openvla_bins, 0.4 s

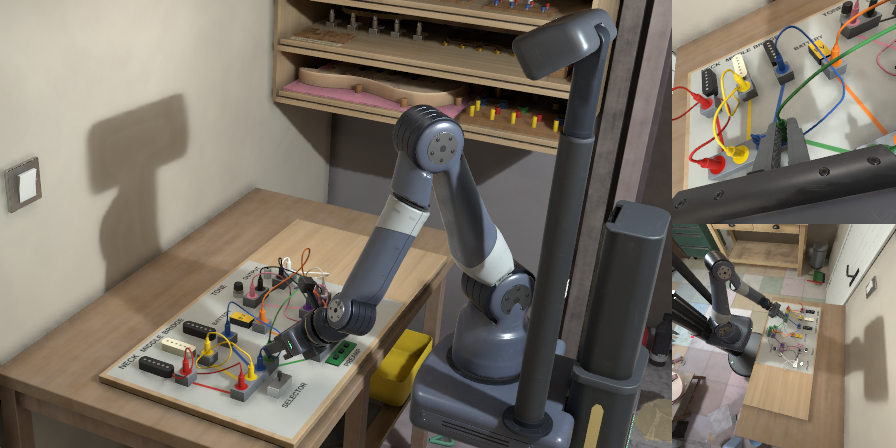R -121 237 1742, -66 35 66, 58 -32 75, 11. Base. Camera 1035, 5 -90 -43

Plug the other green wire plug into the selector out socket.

128 134 131 128 128 128 0 128 128 128
